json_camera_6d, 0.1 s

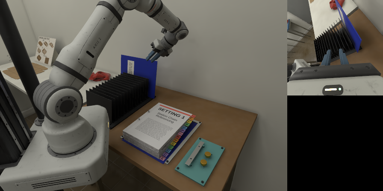R 37 -203 1016, -61 50 61, 75 14 64, 26. Base. Camera 609, -8 -87 -49
{"arm": {"position": [0.037, -0.203, 1.016], "rotation": [-0.237, -0.852, 0.467, 0.754, 0.143, 0.642], "gripper": 0.026}, "base": [0.000, 0.000, 0.000]}

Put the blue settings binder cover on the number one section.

{"arm": {"position": [0.015, -0.232, 1.058], "rotation": [-0.378, -0.814, 0.441, 0.741, 0.020, 0.672], "gripper": 0.026}, "base": [0.000, 0.000, 0.000]}
